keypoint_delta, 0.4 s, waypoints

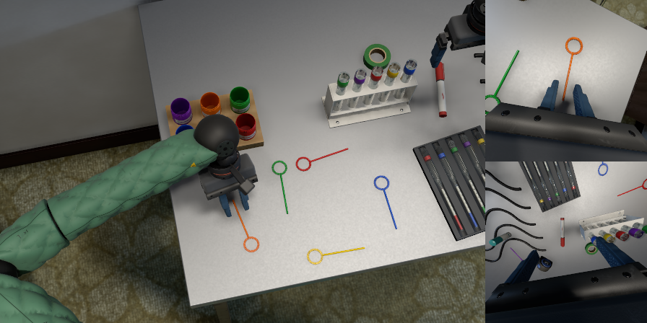R 415 1176 669, 0 100 0, -98 0 -20, 110. L -36 1402 430, 16 90 -41, -93 0 -37, 29. Camera 1417, -1 93 36, 100 2 0

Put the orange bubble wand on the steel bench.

R500500500500500500500500500 L512485494490506509499506511
